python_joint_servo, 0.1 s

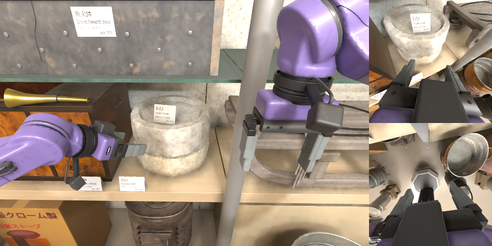R joints 143 40 78 97 81 138 -173, 396 -152 328, 0 0 -100, 0 -100 0, 94. L joints 101 66 101 120 -82 -62 41, 557 154 245, 70 -47 -54, -58 -82 -4, 77. Torso joints 532. Camera 140 1 552, 86 1 -50, 1 -100 0
right.servo_j([2.499, 0.700, 1.362, 1.692, 1.418, 2.400, -3.011])
right.gripper.move(0.094)
left.servo_j([1.761, 1.158, 1.765, 2.092, -1.429, -1.086, 0.721])
left.gripper.move(0.077)
torso.move(0.532)

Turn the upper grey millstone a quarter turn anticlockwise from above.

right.servo_j([2.498, 0.700, 1.361, 1.691, 1.418, 2.399, -3.012])
left.servo_j([1.721, 1.076, 1.770, 1.989, -1.367, -0.981, 0.547])
left.gripper.move(0.057)
